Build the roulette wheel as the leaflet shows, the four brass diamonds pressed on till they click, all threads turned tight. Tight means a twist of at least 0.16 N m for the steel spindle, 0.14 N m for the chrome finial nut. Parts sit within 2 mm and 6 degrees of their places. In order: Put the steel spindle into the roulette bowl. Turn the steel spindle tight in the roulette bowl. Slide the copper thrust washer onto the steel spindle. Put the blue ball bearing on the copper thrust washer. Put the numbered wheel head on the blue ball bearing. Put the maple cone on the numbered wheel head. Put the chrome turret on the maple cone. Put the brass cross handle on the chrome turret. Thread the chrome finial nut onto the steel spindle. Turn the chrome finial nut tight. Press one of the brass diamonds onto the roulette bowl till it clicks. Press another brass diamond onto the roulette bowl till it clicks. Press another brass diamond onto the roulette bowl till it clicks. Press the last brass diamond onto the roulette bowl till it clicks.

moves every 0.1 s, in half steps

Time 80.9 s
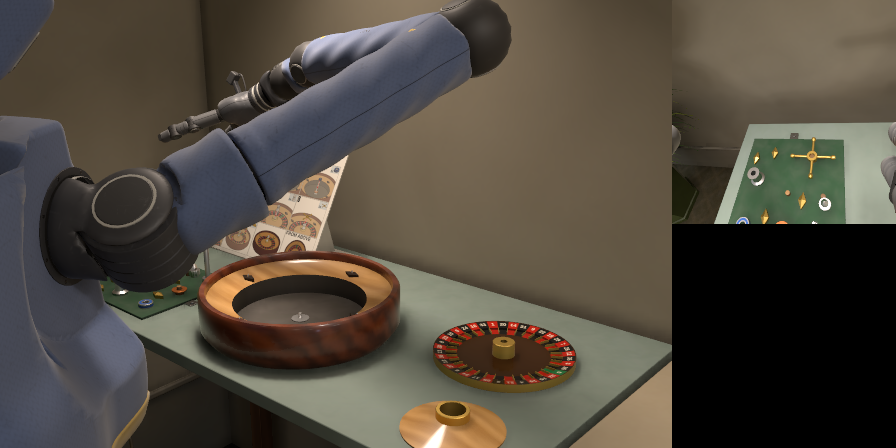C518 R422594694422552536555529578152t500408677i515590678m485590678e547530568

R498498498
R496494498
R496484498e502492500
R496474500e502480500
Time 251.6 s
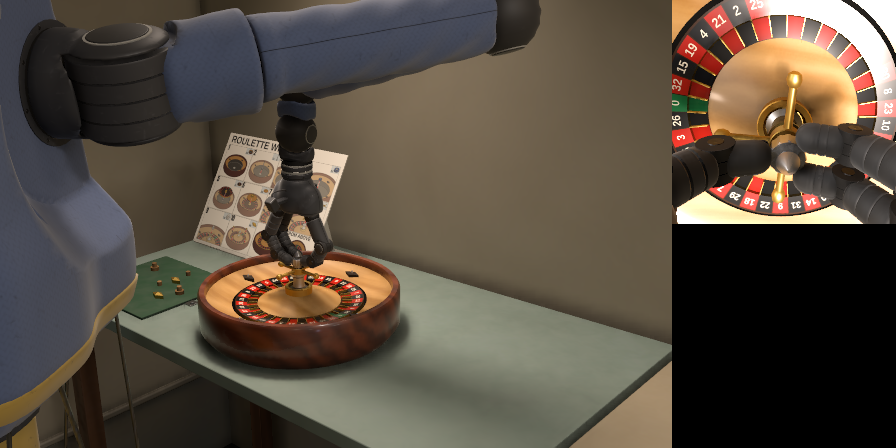C518 R477644635498600503426496567014t500481658i515517660m485517660e557522569

hold
hold
R498498498500528498500t500513493i500489494m500489494e498498504
R498498498500556498500t500520488i500483490m500483491
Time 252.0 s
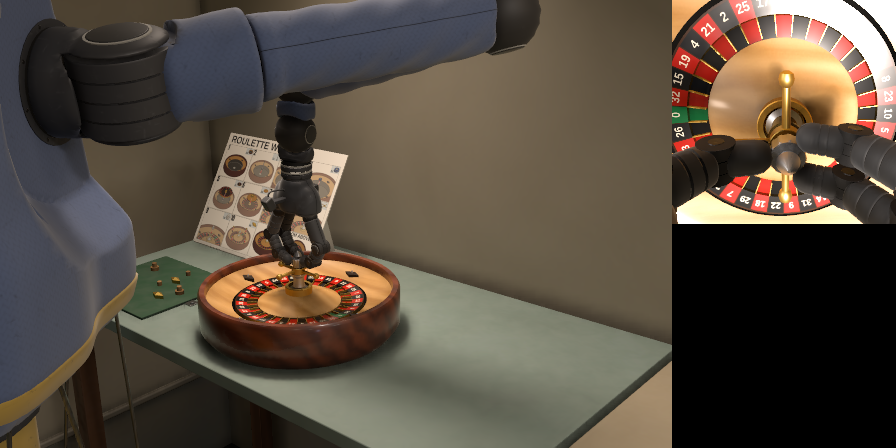C518 R477644635498600503432496574014t500481658i515517660m485517660e557522570

R496498498500566500500t500521486i500481489m500482489
R498496498500568500500t500522486i500480489m500480489e500506500
R498496498500568500500
R498496498498568500500
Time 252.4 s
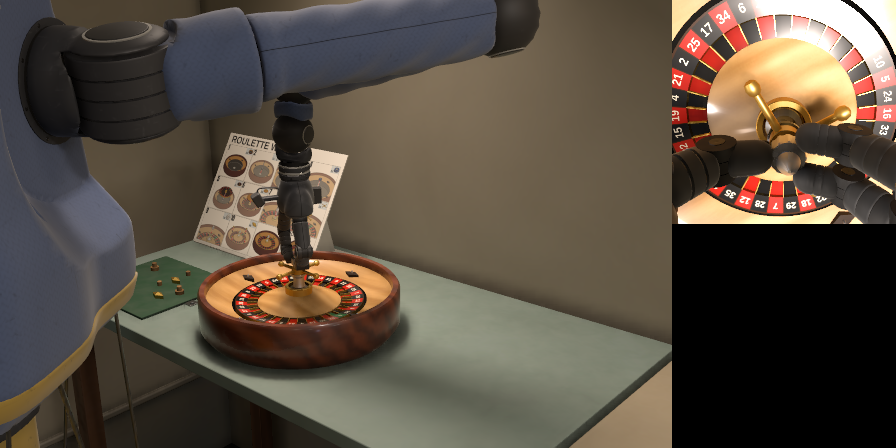C518 R476644634499600504484496599013t500481658i515517660m485518660e557523570

R498498498498568500500e495502507
R498498498500564498500
R500498498500542498500
R502498498498516500500
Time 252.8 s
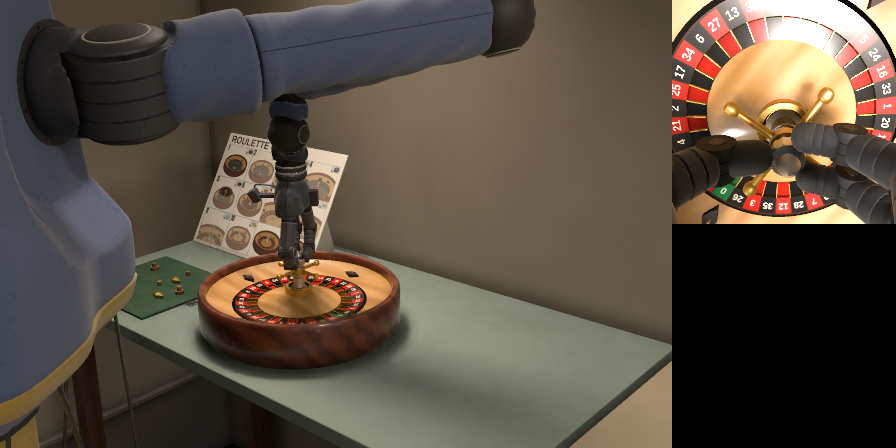C518 R476644634502600504520496598013t500481658i515514660m485519661e557523572

Ri500484489m500477487
hold
Rt500517490i500488492m500482491
Rt500506497i500496498m500493498
Rt500499500i500501500m500501500
Rt500498500i500502500m500502500
Rt500497500i500504500m500503500
Rt500496500i500505500m500504500
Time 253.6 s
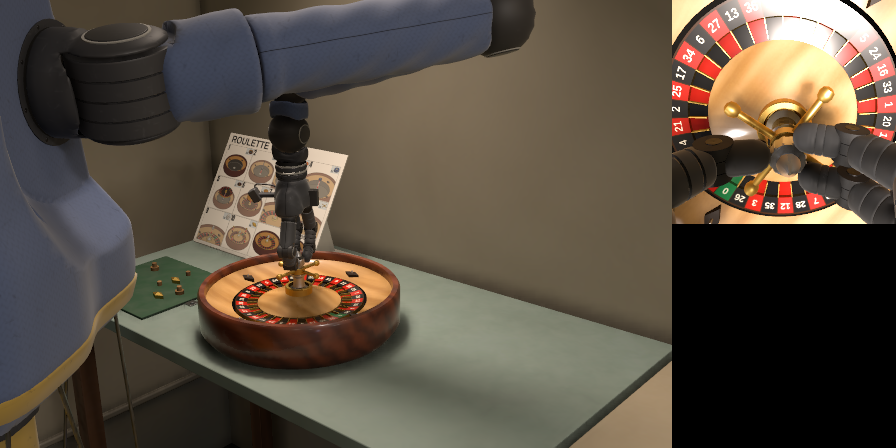C518 R476644634501600503521496598017t500479658i515515660m485521661e556523572

Rt500495500i500509500
Rt500497500i500508500m500501499
Rt500499500i500507500
Ri500501500
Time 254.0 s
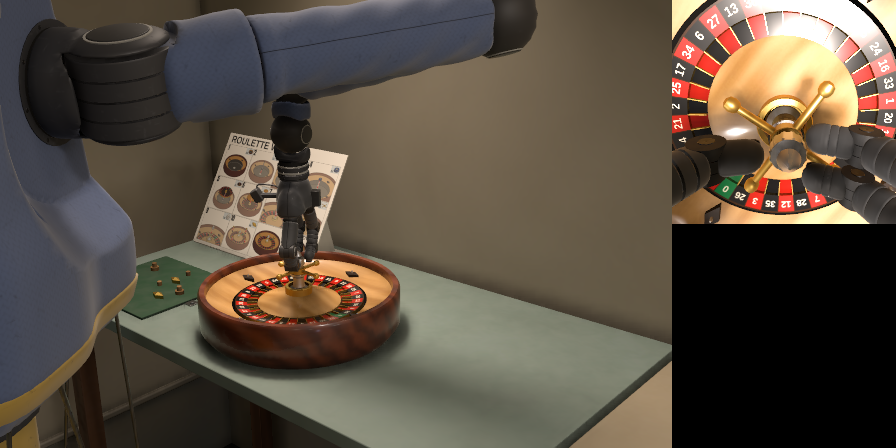C518 R477645634501600503521497598027t500475658i515525660m485524660e557523571

hold
Ri500498500
hold
Ri500499500
hold
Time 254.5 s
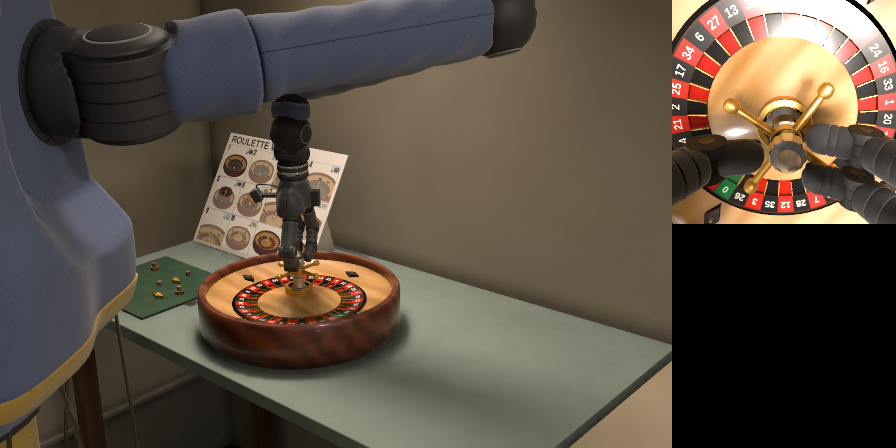C518 R476644634501600503521497598026t500475658i515523660m485523660e557523572

R498492498t500503500i500496500m500497500
R498466498t500505498i500496498m500496498
R494438501504494499500t500503500i500497500m500497500
R478432511521464491500t500504498i500496499m500496499e502466486
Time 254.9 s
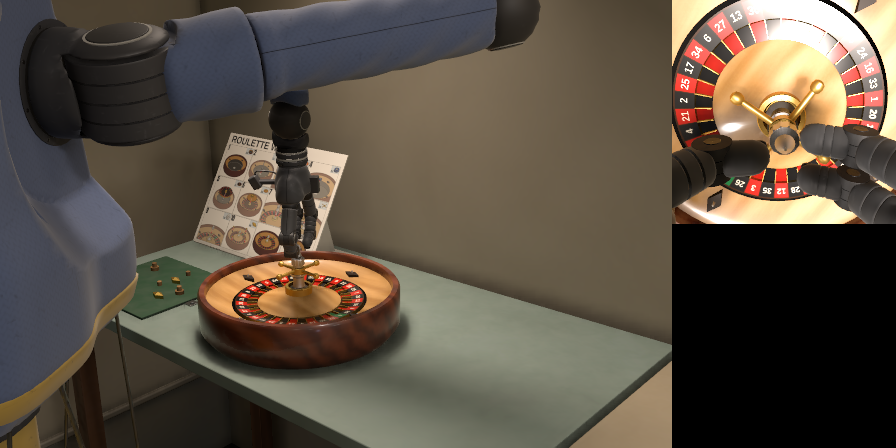C518 R476636635502600507515493599019t500479658i515520659m485520659e557520570

R461442519539436481500t500510496i500492497m500492497
R443468533548426472500t500501500i500499500m500499500e487486521
R434494546552428468500t500497503i500503502m500502502e481510540
R425514555548432470500t500494503e480536548
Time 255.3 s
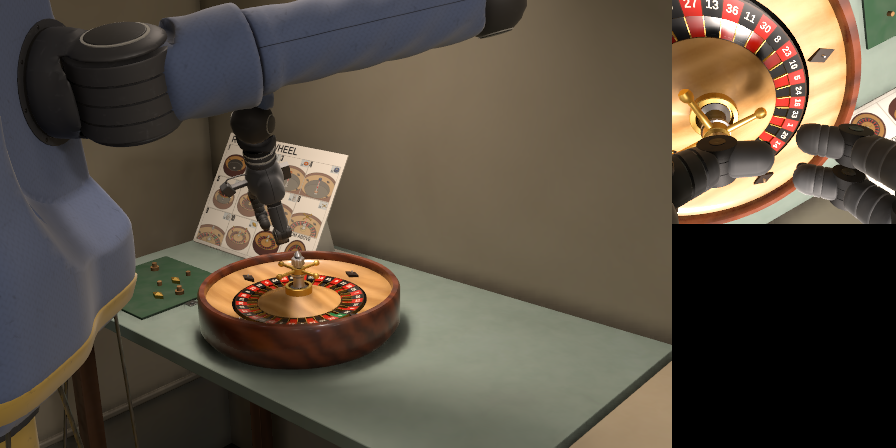C518 R464631644509589545459462583015t500481658i515518659m485518660e554516575

R418528560540434471500m500503501
R420534561526436471500i500501500
R424534557512438471500e486558532
R424534559506436470500e485548526
